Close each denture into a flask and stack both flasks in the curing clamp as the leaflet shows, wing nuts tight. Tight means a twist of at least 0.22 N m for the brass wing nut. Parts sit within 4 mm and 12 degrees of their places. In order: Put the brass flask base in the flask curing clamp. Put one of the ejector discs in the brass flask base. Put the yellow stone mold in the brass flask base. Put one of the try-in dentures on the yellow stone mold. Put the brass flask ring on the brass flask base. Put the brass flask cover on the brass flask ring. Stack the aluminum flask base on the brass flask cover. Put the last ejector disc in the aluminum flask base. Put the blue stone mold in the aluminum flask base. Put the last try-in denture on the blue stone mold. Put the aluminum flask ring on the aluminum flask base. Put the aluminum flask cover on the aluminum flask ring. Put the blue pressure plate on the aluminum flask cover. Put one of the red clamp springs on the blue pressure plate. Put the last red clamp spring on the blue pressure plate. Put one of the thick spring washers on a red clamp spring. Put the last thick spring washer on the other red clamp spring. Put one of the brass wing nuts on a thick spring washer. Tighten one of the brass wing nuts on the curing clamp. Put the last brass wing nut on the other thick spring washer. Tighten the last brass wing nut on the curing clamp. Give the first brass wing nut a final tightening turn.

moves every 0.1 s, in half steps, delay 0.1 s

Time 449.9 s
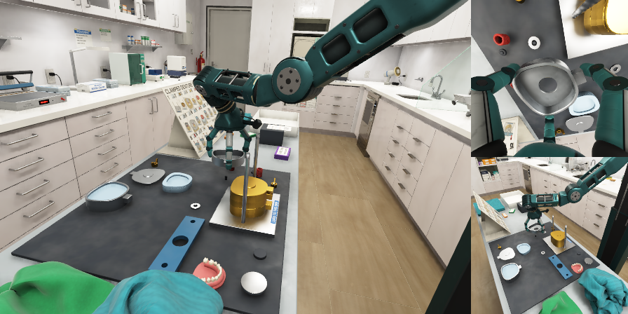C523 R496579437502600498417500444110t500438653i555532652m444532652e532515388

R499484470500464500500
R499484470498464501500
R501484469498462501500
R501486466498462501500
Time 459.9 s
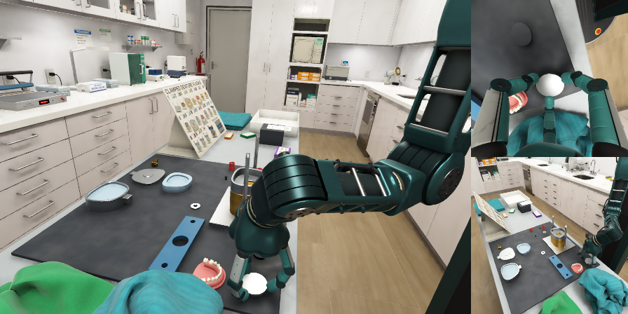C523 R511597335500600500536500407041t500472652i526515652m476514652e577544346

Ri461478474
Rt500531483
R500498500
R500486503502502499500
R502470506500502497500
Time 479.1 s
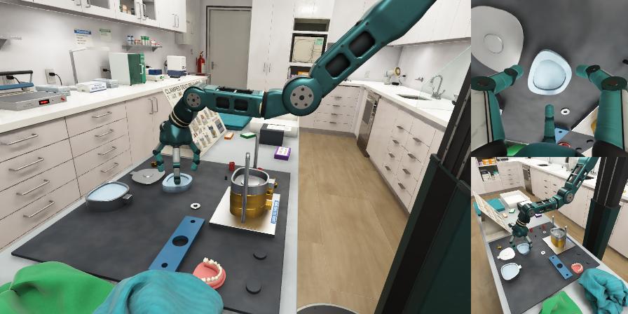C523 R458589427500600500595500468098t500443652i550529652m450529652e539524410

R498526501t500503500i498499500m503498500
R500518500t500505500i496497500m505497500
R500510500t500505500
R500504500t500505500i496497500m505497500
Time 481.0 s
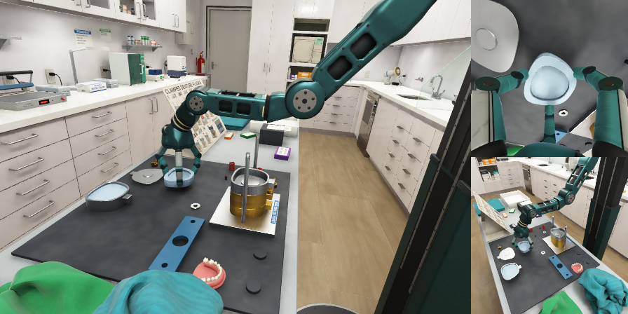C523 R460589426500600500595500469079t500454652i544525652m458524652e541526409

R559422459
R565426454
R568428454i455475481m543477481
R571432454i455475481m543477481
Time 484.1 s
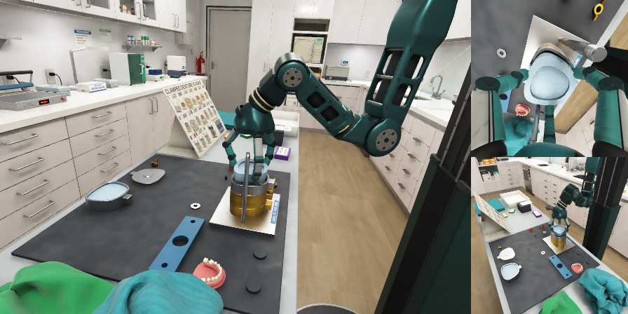C523 R511568397501600501593500464079t500454652i544525652m458524652e583543398

R500508500i454477481m545479481
R502508499i454477481m545480481
R500510500t500532490i454477481m545480481
R500510500i454477481m545480481
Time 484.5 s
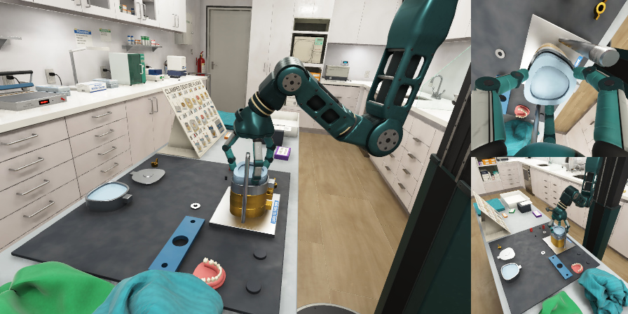C523 R511570397501600501593500464079t500454652i544525652m458524652e584544398

R500510500i454477481m545480481
R500508500i454477481m545480481
R500498500i454477481m545480481
Ri454477481m545480482
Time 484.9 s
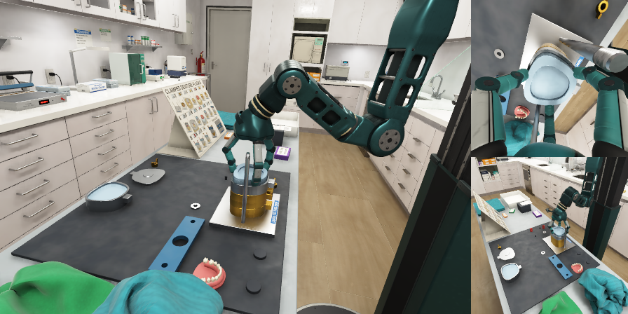C523 R511571397500600501593500464079t500454652i544525652m458524652e585544398

Ri454477481m545480481
Ri454477481m545480481
Ri454477480m545480481
Ri454477480m545480481
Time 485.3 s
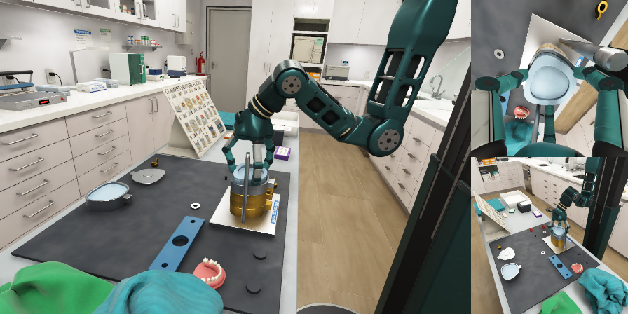C523 R511571397501600501593500464079t500454652i544525652m458524652e585544398

R500500500t500528492i459480485m538481485
Rt500512498i482491497m518492497
Rt500499500i500500501m500500501
Rt500499500i501500500m499500500
Rt500499500i501501500m499501500
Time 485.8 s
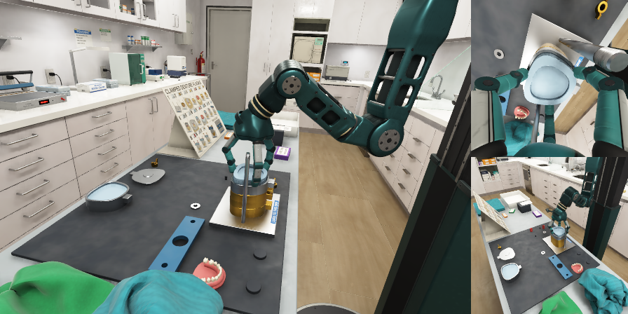C523 R511571397501600501593500464083t500452652i545526653m457525653e585544398

Rt500499500i501501500m499501500
Rt500495500i503502500m497502500
Rt500492500i506503500m494503500
Ri504503500m495503500
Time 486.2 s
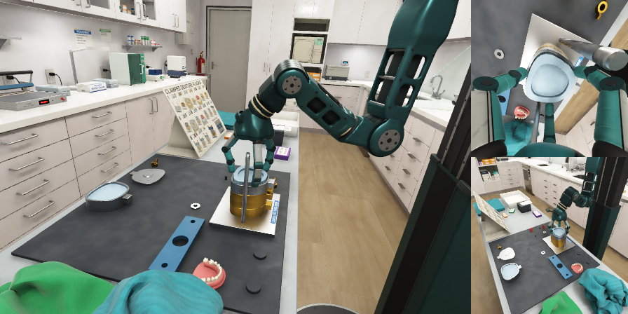C523 R511571397501600501593500464088t500449652i547527653m455526653e585544398

Ri501501500
hold
Rt500499501
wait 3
R502496499500496500500
R502488496501490502500t500502500i498499500m502499500
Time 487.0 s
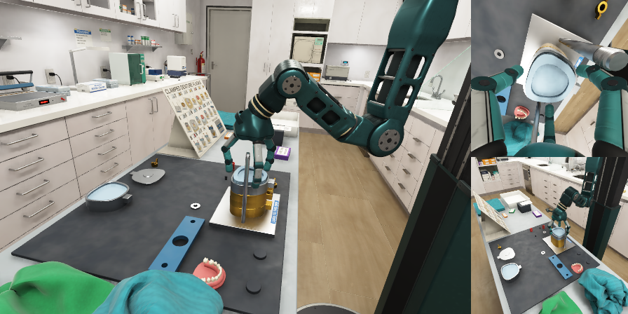C523 R511571397501600501593500464097t500443653i550529653m451528653e585544398

R503482490500486503500t500508500i493496500m507496500
R502480483500482503500t500511500i490494500m510494500
R498478466500484500500t500511500i490494500m510494500
R495476448500486500500t500506500i494497500m505497500
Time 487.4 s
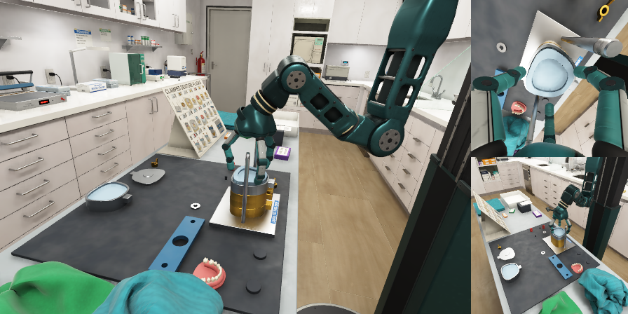C523 R511568395499600502596501473085t500450653i545526653m456525653e585544398

R490482429499492498500t500509498i488493498m512493498
R485490420t500502500i498499500m502499500
R481502418t500505499i495497499m505497499
R477512419499502498500t500500501i501501501m499501501
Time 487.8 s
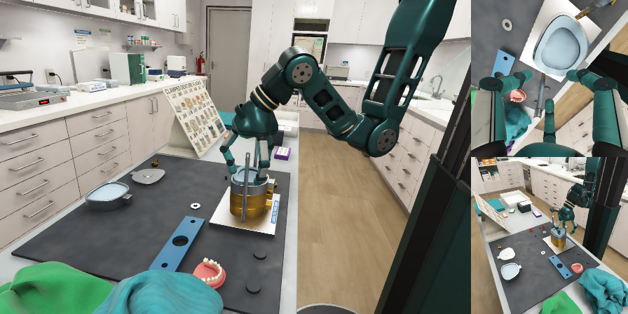C523 R509564381499600502598501479062t500460652i534520652m466519652e579543395

R470524417496506498500
R466534415497506500500t500499500
R461540414498506501500
R459544415498506501500
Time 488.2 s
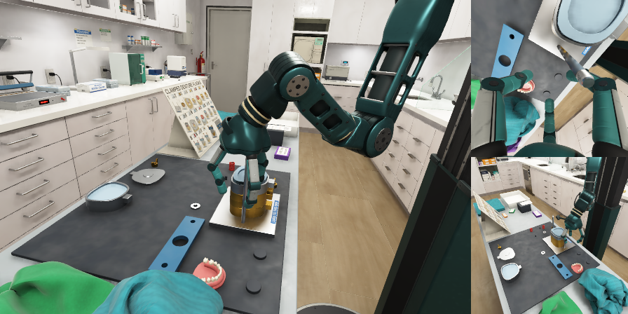C523 R503569364501600501597500476064t500460653i535520653m465520653e572541388

R458546421498506501500
R460548427498506501500
R466544438498506501500
R474540454498506501500
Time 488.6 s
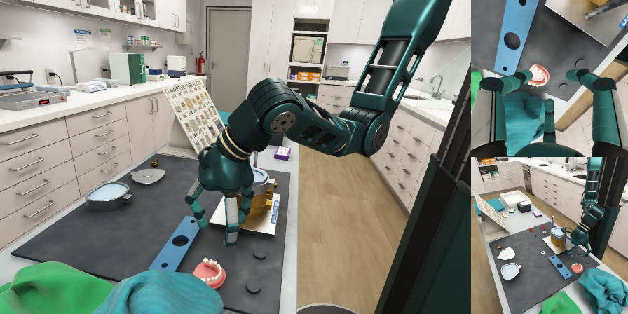C523 R495579347501600501596499472064t500459652i535520653m465520653e564536379

R485532474498506501500
R493524488498506501500
R498512494
hold
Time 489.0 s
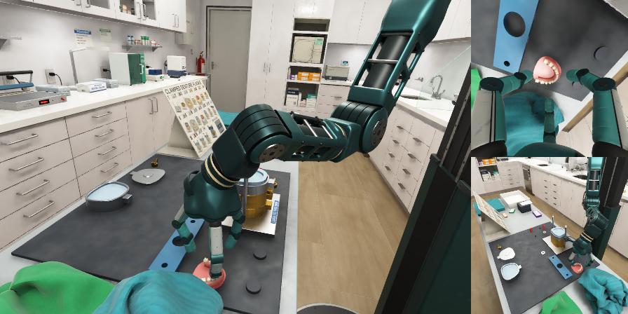C523 R491586340501600500595499468064t500459652i535520653m465520653e560533374

hold
hold
R498510501
R498520501
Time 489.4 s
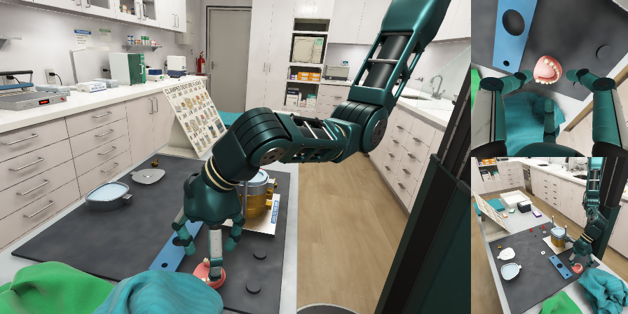C523 R491586340500600500595500468064t500459652i535520653m465520653e560533374

R500530500
R500534500
R501532502
R500526500t500502500i497498500m503498500
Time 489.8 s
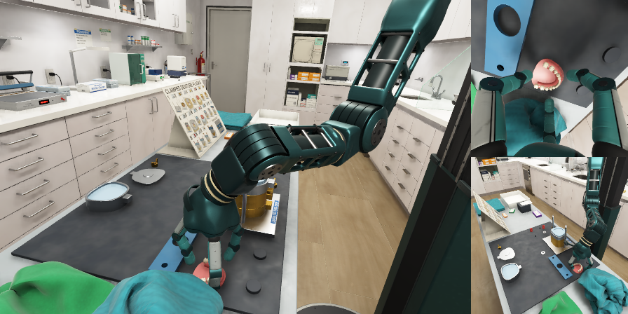C523 R491593340500600500595500468064t500459652i535520653m465520653e560533374

R500518500t500505500i495497500m505497500
R500510500
R500504500t500505500i495497500m505497500
Rt500504500i495497500m505497500
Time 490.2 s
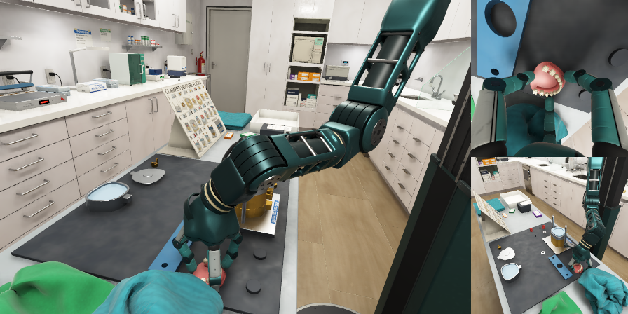C523 R491596340500600500595500468055t500464652i531518653m469518653e560533374

Rt500504500i495497500m505497500
Rt500504500i495497500m505497500
Rt500504500i495497500m505497500
Rt500504500i495497500m505497500
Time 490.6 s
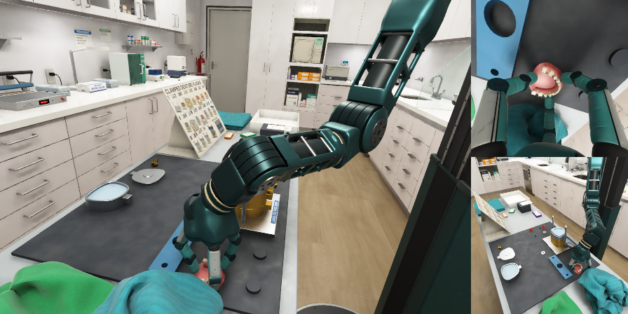C523 R491596340500600500595500468043t500469652i526515653m475515653e560533374

Rt500505499i492496497m508496497
Rt500517493i477487488m523487488
Rt500528486i464479475m536479475
Rt500529485i465480476
Rt500531484i463478473m537479473
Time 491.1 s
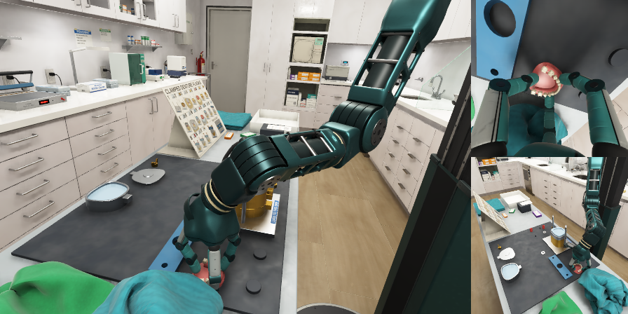C523 R491596340500600500595500468037t500471652i523513652m478513652e560533374

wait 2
R498488504
R499474511500498500500
R494458528500496500500
R491448547502494499500
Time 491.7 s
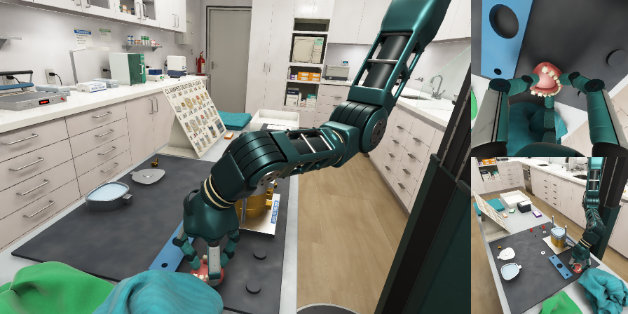C523 R491594341500600500595500468037t500472651i523513652m478513652e560534375

R488442565
R489440577500496497500
R490440584502496496500
R494442589502496496500
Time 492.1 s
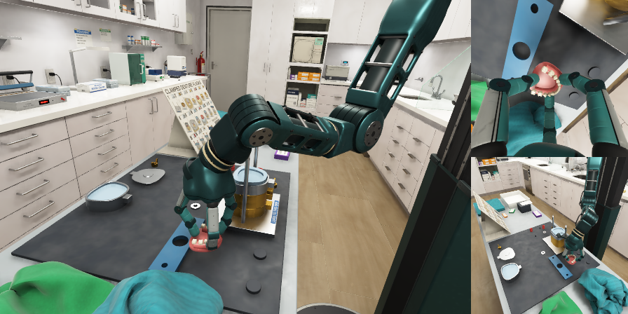C523 R489582353501600500596499471037t500472651i523513652m478513652e561536381

R499444590500500497500
R506446589
R516448589499508498500
R524448588497512500500
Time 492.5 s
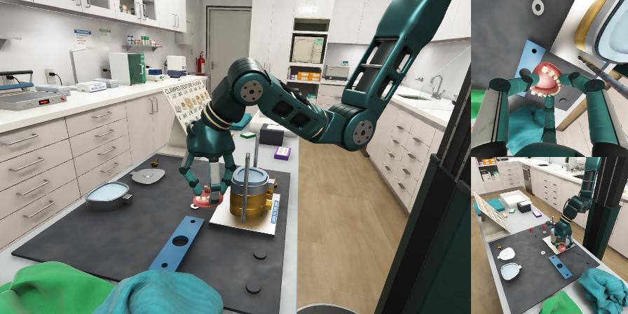C523 R488570372503600500596498472037t500472651i523513652m478513652e561537388

R532450587497514500500
R539454582496514501500
R542462569494512499500
R543472555494508499500
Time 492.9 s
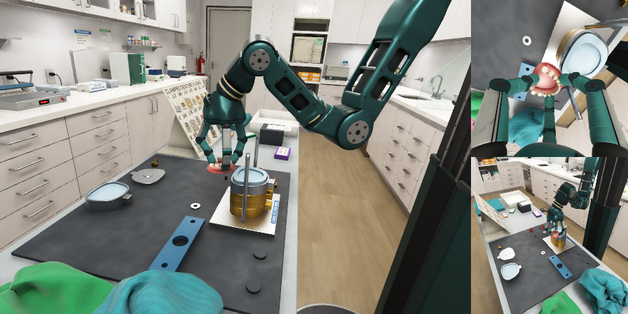C523 R495560390502600497593497463037t500472651i523513652m478513652e564539394

R544484539
R544496524499498498500
R543508509500494500500
R542520498504490502500
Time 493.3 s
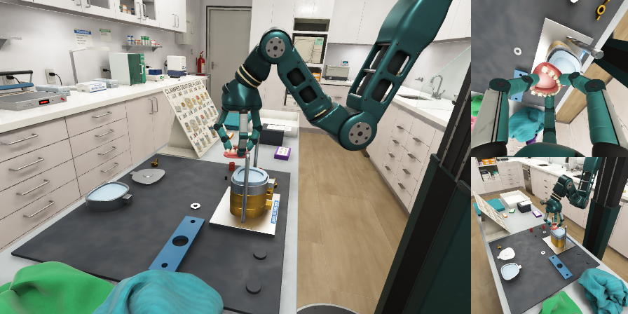C523 R504556399501600494592496461037t500472651i523513652m478513652e569541398

R535532490507486502500
R527538486508484501500
R517536489508488501500
R508526494506492501500
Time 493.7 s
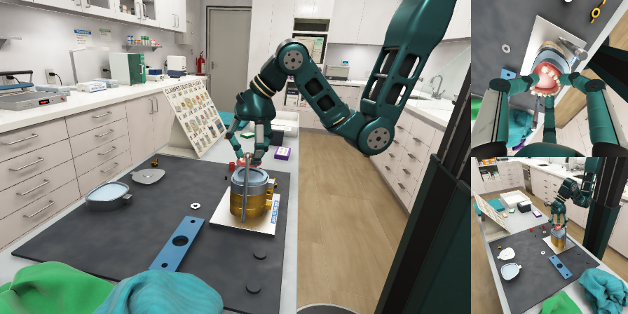C523 R511562397501600498595499469037t500472651i523513652m478513652e580543398

R503514498t500531484i464478474m536478474
Ri464478474m536478474
R500502500i464478474m536478474
Ri464478474m536478474
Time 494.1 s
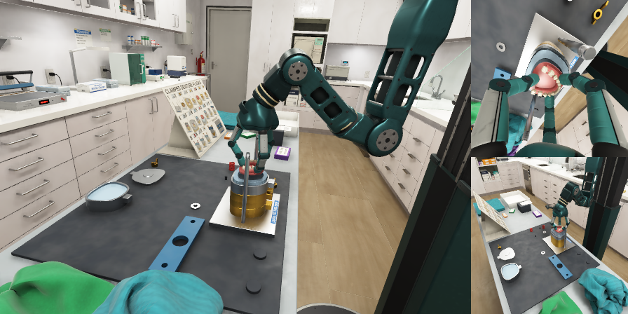C523 R512565397500600500596500473037t500472651i523513652m478513652e584544398

Ri464478474m536478474
Ri464477474m536478474
Ri464477474m536478474
R499504498i464477474m536478474
R497506500503502500500i464477474m536478474
R500510500i464477474m536478474
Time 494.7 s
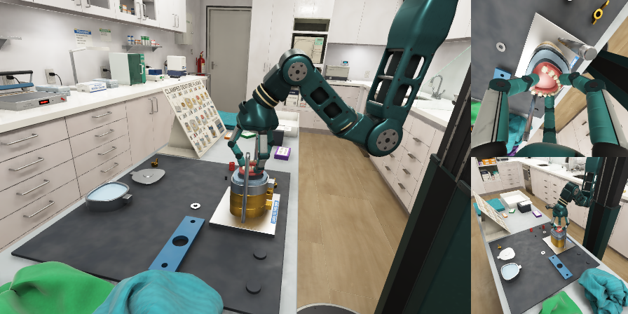C523 R512566397500600500596500473037t500472651i523513652m478513652e584544398

R500510500i464477474m535478474
R500510500i464477474m535478474
R500510500i464477474m535478474
R500512500i464477474m535478474
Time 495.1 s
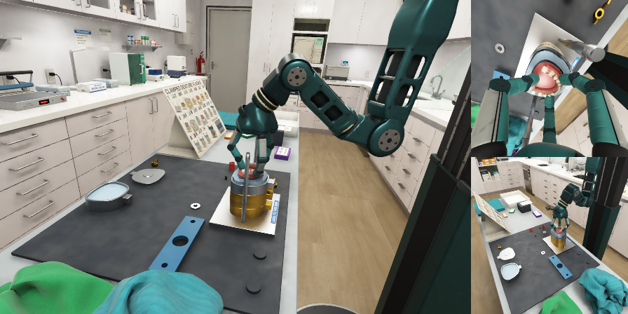C523 R512568396500600502596500472037t500472651i523513652m478513652e585544398

R500512500i464477474m535478474
R500510500t500531483i464477474m535478474
R500510500i464477474m535478474
Ri464477474m535478475
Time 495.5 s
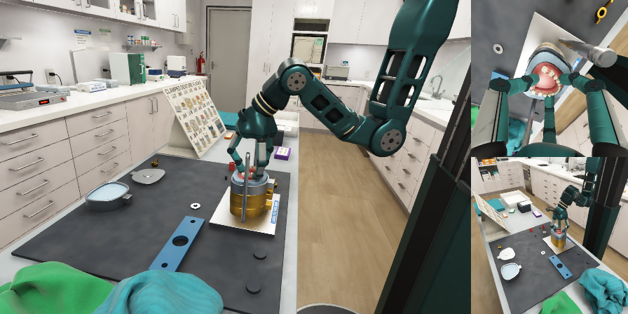C523 R512570397500600501596500472037t500472651i523513652m478513651e586544399

R500500500i464477474m535478475
Ri464477474m535478475
Ri464477474m535478475
Ri464477474m535478475
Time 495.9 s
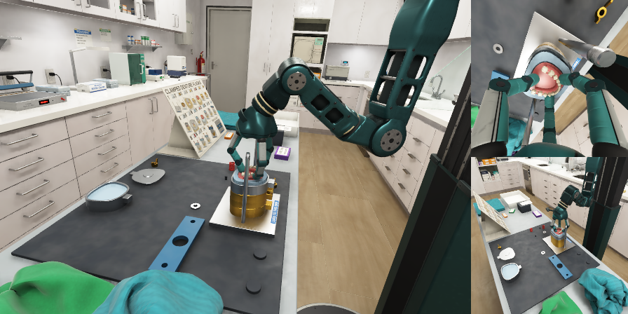C523 R512570396500600501596500472037t500472651i523513652m478513651e586544399

Ri464477474m535478475
Ri464477474m535478475
Rt500527487i469480479m531480480
Rt500512496i486491494m514491494
Rt500499500i500500501m500500501
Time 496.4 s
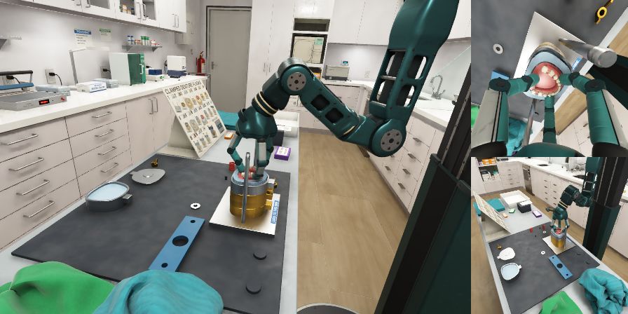C523 R512570396500600501596500472037t500472651i523513652m478513651e586544399

Rt500499500i501500500m499500500
Rt500499500i501501500m499501500
Rt500499499i501501499m499501499
Rt500497499i503502499m497502499
Rm497502500
Rt500498500
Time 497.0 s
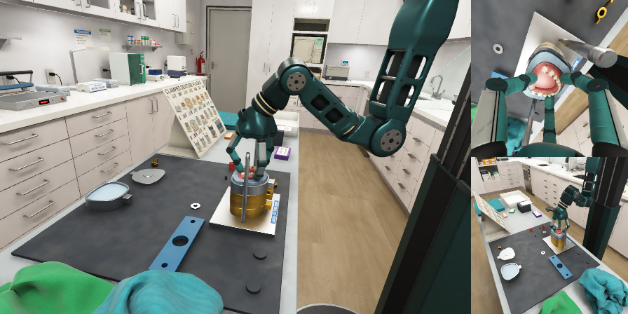C523 R512570397500600501596500472044t500467651i526515652m475514651e586544399

Rt500501501m497502501
Ri502501501
R500496500t500502500i502501501
R500492500m497502501
hold
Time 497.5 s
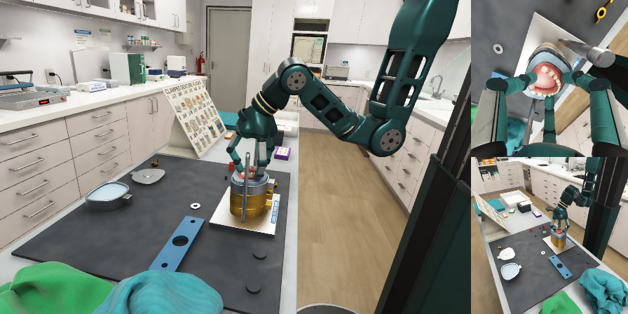C523 R512569397500600501596500472047t500468652i528516652m473516652e586544399

R500496500t500499500i501501500m498501500
Rt500498501
Rt500497501
hold
R498488501500498500500
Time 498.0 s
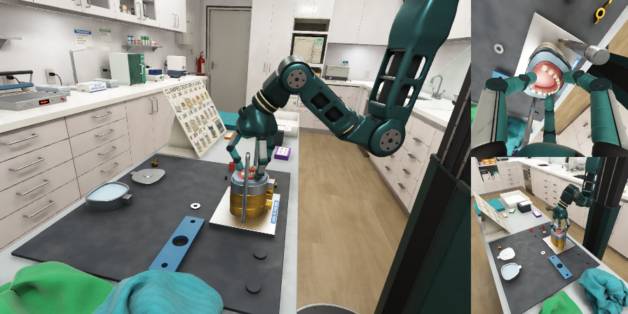C523 R512569397500600501596500472051t500466652i529517652m471517652e586544398

R496472501498496501500
R490452503497492502500
R484436505497492502500
R471434508498492501500
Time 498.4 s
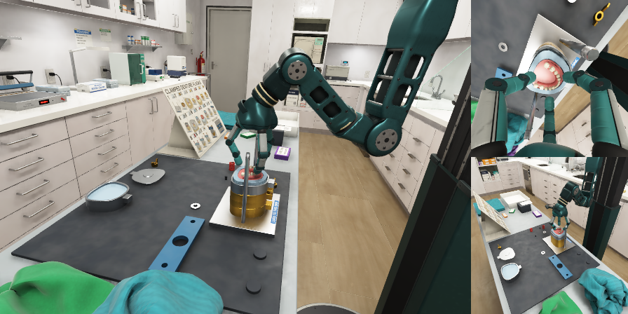C523 R511563397499600500597501475052t500465652i530517652m470517652e583543398

R458442508498494501500t500498500i502501500m498501500
R438450505500496503500t500492500i507504500m493504500
R420454505t500487500i512507500m488507500
R405460506502502503500t500483500i515509500m485509500
